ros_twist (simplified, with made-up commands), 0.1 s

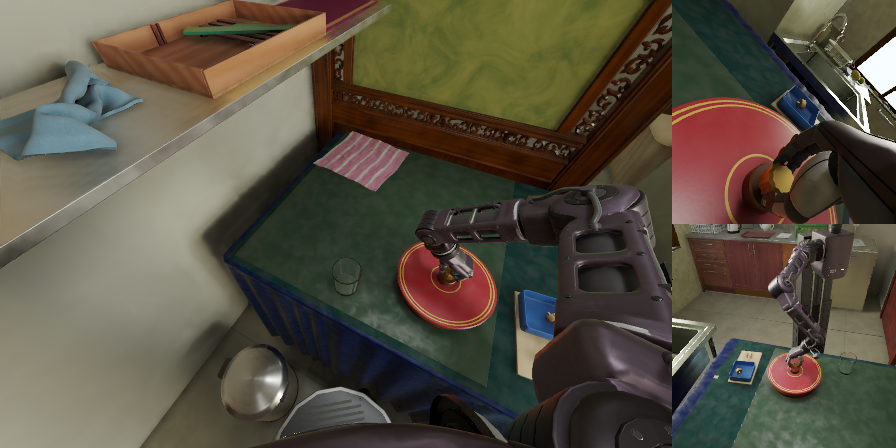R 403 -368 100, 0 0 -100, -44 -90 0, 24, tips 13 20 104, 20 57 105, 5 57 105, -8 36 47, -18 35 43. Base. Camera 125 -13 723, 62 -9 -78, -15 -99 0

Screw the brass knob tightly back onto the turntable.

twist: {linear: {x: 0.000, y: 0.000, z: 0.000}, angular: {x: -0.01, y: 0.03, z: 0.12}}
gripper: {position: 0.010}
thumb: {thumb_x: -0.013, thumb_y: -0.064, thumb_z: 0.021}
index: {index_x: -0.003, index_y: 0.038, index_z: 0.015}
middle: {middle_x: -0.009, middle_y: 0.036, middle_z: 0.018}
ring: {ring_x: 0.000, ring_y: 0.000, ring_z: 0.000}
little: {little_x: 0.000, little_y: 0.000, little_z: 0.000}
cmd_vel: {linear: {x: 0.000, y: 0.000}, angular: {z: 0.00}}
